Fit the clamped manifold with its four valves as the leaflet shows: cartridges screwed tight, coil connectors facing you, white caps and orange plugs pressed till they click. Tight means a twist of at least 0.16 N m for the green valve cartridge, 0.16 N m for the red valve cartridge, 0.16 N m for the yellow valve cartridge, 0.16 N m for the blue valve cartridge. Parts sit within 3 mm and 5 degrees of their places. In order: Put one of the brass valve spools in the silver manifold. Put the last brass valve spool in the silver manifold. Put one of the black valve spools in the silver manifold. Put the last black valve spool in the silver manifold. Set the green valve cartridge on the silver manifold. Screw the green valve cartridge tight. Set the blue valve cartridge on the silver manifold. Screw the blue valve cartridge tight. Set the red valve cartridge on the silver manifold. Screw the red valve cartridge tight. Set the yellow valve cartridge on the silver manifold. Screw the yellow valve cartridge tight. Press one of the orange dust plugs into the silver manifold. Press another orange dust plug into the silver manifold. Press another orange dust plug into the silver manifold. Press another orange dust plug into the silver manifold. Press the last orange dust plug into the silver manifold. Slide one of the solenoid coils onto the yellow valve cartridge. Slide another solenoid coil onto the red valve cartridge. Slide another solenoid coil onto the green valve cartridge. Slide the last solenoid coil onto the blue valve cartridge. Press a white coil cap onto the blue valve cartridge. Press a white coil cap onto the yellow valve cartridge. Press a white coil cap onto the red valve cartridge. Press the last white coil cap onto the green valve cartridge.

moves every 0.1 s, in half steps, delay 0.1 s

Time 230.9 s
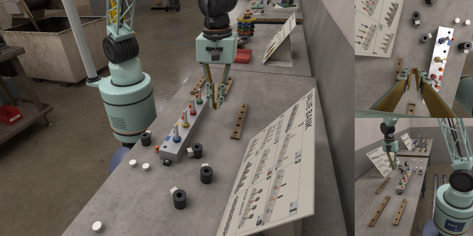C536 R526604420502600499406502535013e470435479

R382480469
R382492469
R384504470
R399530475
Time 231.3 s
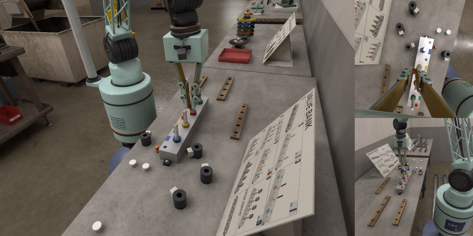C536 R502600414503600500406503535013e455431481

R422558480
R455578488
R485580495
R497566501
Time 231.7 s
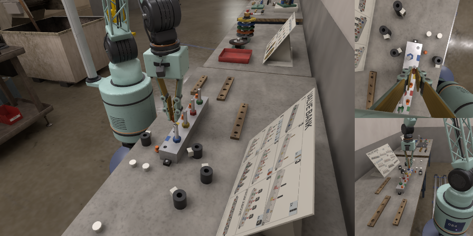C536 R488612410501600501406501535013e452432474

R500546500
R499522502
hold
hold
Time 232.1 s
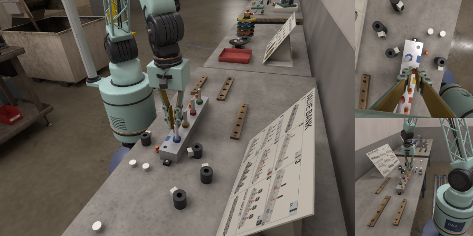C536 R488620411500600500406500535013e457436466

hold
R501506498
R501510498
R501516498
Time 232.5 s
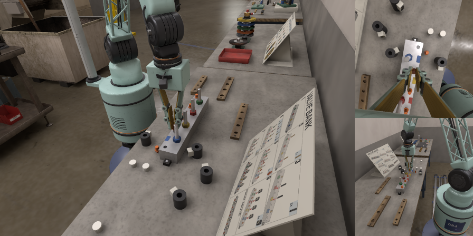C536 R488621410500600500406500535013e457437466

R500516500
R500520500
R500518500
R500514500
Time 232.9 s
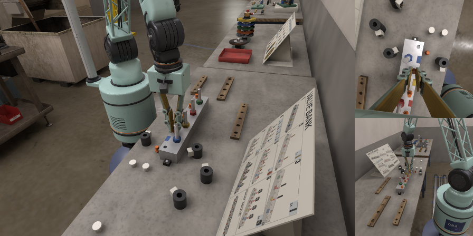C536 R488624411500600500406500535013e459438463

R500510500
R500504500
R500498500
R500496500
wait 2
